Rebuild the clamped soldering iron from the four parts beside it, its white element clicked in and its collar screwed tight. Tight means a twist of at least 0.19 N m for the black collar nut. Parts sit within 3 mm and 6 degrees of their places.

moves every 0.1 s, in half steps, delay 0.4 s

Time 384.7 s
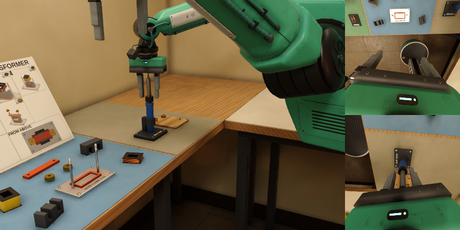C519 R480585545501600500403501525025e567507570 L475524453500600500565500576110e491475361

R504498500500506500500
R504498500500512500500
R504498500500514500500
R504498500500512500500
R504498500500510500500 L504498500
R504498500500508500500
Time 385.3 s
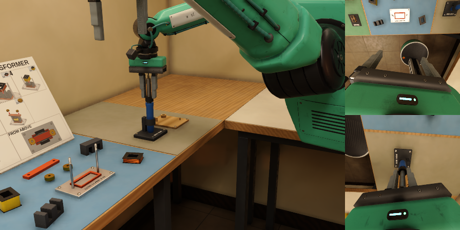C519 R480585545501600500404501528024e567507570 L475524453500600500565500576110e491475361

R504498500500506500500
R504498500500498500500
hold
hold
hold
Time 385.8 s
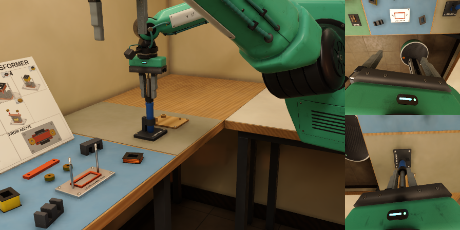C519 R480585545500600500406501535024e567507570 L475524453500600500565500576110e491475361

hold
R504498500500506500500
R504498500500512500500
hold
R504498500500506500500
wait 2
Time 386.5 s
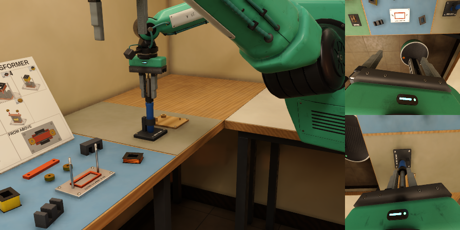C519 R480585545500600500407500537024e568507570 L475524453500600500565500576110e491475361

R504498500500504500524
hold
R504498500500502500500
hold
R500486500
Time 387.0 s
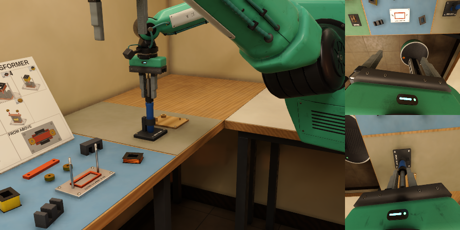C519 R480585545500600500408500539030e568507570 L475524453500600500565500576110e491475361

R502466499
R503440501
R504416500
R504400500
R506396500
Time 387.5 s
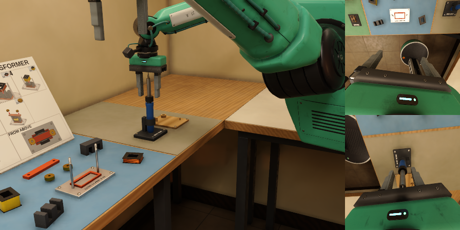C519 R480581545500600500408500540048e568505570 L475524453500600500565500576110e491475361

R516402492
R535416475
R545436467
R540456471
R525474482
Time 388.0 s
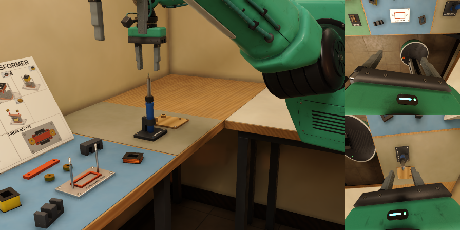C519 R481557545500600500408500540048e572493568 L475524453500600500565500576110e491475361

R510490494
hold
hold
hold
hold
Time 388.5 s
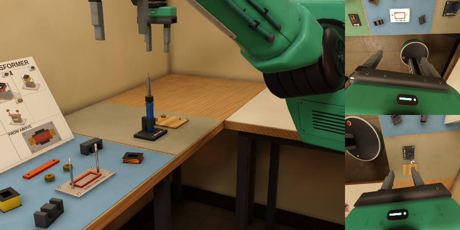C519 R489546539500600500408500540048e577486569 L475524453500600500565500576110e490475361

hold
hold
hold
hold
hold
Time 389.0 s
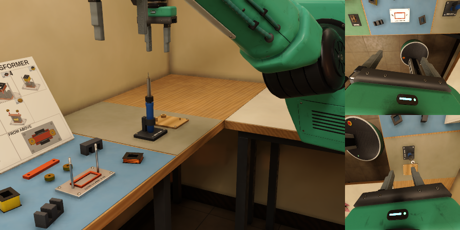C519 R489547539501600500408501540048e577486569 L475524453500600500565500576110e491475361

hold
hold
hold
hold
hold
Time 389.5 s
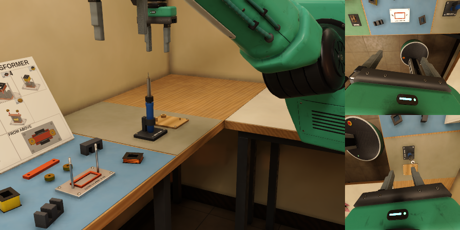C519 R489547539501600500408501540048e577486569 L475524453500600500565500576110e491475361

hold
hold
hold
hold
hold
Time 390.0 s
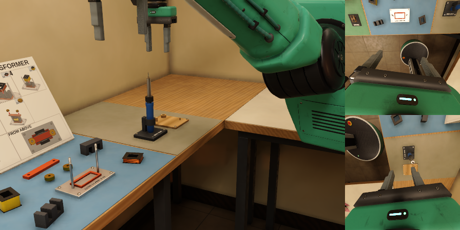C519 R489547539501600500408501540048e577486569 L475524453500600500565500576110e491475361

done
